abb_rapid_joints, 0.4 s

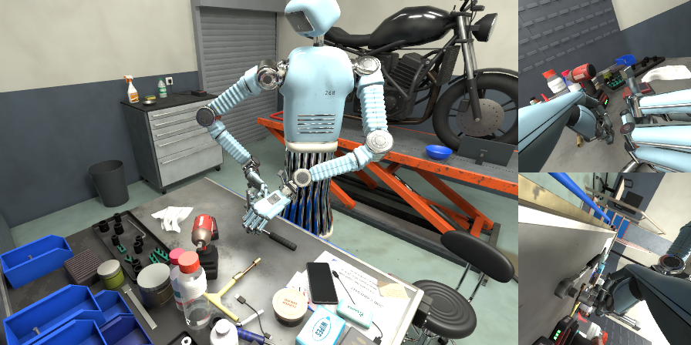R joints -14 61 -71 108 -92 -65 52, 257 -272 95, 70 -66 -26, 67 74 -6, 8, tips 17 74 127, 25 98 127, 7 99 127, -12 101 122, -27 95 106. L joints 47 9 -87 80 -161 28 -123, 342 -253 74, -21 -15 -97, -57 82 0, 14, tips 16 -75 127, 25 -104 127, 6 -107 127, -11 -99 123, -28 -101 106. Torso joints 657. Camera 1131 -254 702, -89 2 -46, 2 100 -1
T_ROB_R: MoveAbsJ [-13.7,60.6,-70.7,108.1,-91.5,-64.8,51.8], vmax, fine, tool0;
T_ROB_R: g_MoveTo 7.8;
T_ROB_R: Set_thumb [16.9,74.3,126.6];
T_ROB_R: Set_index [25.2,98.0,127.3];
T_ROB_R: Set_middle [6.6,99.3,127.3];
T_ROB_R: Set_ring [-11.6,101.1,122.0];
T_ROB_R: Set_little [-27.4,95.2,106.2];
T_ROB_L: MoveAbsJ [47.2,9.3,-86.5,79.6,-161.4,28.3,-122.5], vmax, fine, tool0;
T_ROB_L: g_MoveTo 14.4;
T_ROB_L: Set_thumb [16.3,-74.8,126.9];
T_ROB_L: Set_index [25.0,-103.9,127.3];
T_ROB_L: Set_middle [6.0,-107.4,127.1];
T_ROB_L: Set_ring [-11.3,-99.0,122.7];
T_ROB_L: Set_little [-27.8,-101.0,105.9];
Set_torso [657.0];

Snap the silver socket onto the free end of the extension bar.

T_ROB_R: MoveAbsJ [-13.4,61.2,-70.6,108.4,-89.7,-62.8,51.3], vmax, fine, tool0;
T_ROB_R: g_MoveTo 0.0;
T_ROB_R: Set_thumb [18.9,98.1,115.7];
T_ROB_R: Set_index [22.2,82.0,122.3];
T_ROB_R: Set_middle [5.5,89.3,123.4];
T_ROB_R: Set_ring [-11.6,97.4,121.7];
T_ROB_R: Set_little [-27.5,94.8,106.2];
T_ROB_L: MoveAbsJ [47.2,9.4,-86.5,79.7,-161.4,28.4,-122.5], vmax, fine, tool0;
T_ROB_L: g_MoveTo 0.0;
T_ROB_L: Set_thumb [19.4,-99.1,116.1];
T_ROB_L: Set_index [22.5,-87.1,122.3];
T_ROB_L: Set_middle [5.9,-93.1,123.2];
T_ROB_L: Set_ring [-11.3,-98.9,122.6];
T_ROB_L: Set_little [-27.8,-100.9,105.9];
